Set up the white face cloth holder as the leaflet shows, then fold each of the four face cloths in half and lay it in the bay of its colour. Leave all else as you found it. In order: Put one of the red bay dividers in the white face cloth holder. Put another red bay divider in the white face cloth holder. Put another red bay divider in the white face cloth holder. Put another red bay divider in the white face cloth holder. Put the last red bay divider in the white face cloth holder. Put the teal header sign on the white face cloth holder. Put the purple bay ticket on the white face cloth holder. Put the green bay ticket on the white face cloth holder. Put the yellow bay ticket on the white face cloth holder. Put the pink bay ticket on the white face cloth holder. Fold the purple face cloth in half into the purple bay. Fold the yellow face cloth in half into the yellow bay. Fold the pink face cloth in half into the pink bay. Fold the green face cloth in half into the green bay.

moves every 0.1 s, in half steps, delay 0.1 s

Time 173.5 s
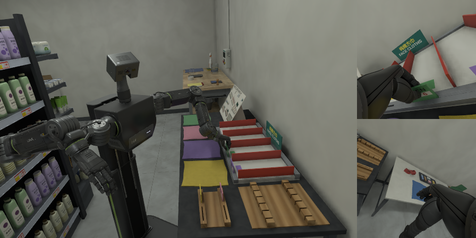C522 R432601387500600500585500448081t513490603i518589604m503590605r489590602l476588586e346582422 L559679557518598499409516463000t508465604i517458605m504452607r488442604l477436591e515602613

L499512502
L499512502
L499512502
L497512501
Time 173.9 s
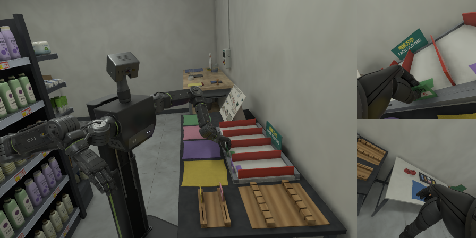C522 R432601387500600500585500448081t513490603i518589604m503590605r489590602l476588586e346582422 L559681557518598499409516463000t508465604i517458605m504452607r488442604l477436591e515602612

L497510501
hold
L499504502
hold
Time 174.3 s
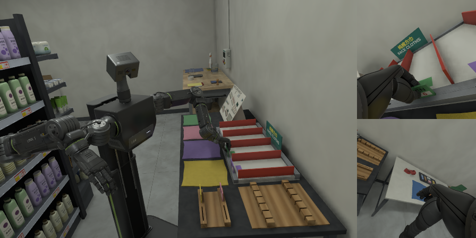C522 R432601387500600500585500448081t513490603i518589604m503590605r489590602l476588586e346582422 L559682557518598499409516463000t508465604i517457605m504452607r488442604l477436591e516603612

hold
Lt505480491i499512494m500508496
Lt502493498i500504498m500503499
Lt500501500i500499500m500499500l500499500
Lt500501500m500499500r500498500l500498500
L499502502t500502500i499498500m500498500r500497500l500497500
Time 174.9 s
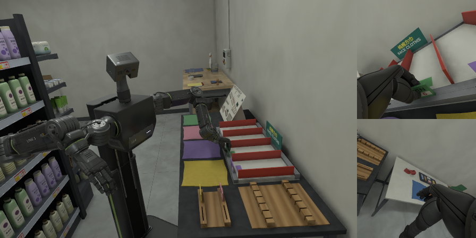C522 R432601387500600500585500448081t513490603i518589604m503590605r489590602l476588586e346582422 L559682557518598499409516463000t507466604i518456605m504451607r488442604l477436591e516603611

Lt501502500i500498500m500498500r500496500l500497500
Lt501506500i500493500m500495499r500495499l500495500
Lt503512500i500488500m500492498r501493498l500490500
Lt504516500i500485500m500488498r501490498l501490499
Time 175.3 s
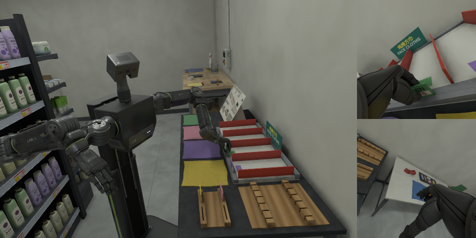C522 R432601387500600500585500448081t513490603i518589604m503590605r489590602l476588586e346582422 L559683557518598499409516463006t508469604i518453605m504448607r488438604l477432591e516603611

Lt504515500i500484500m500488499r501491499l501491498
Lr500496499l500495498
Lr500501500l499497499
Lr500503500l499500500
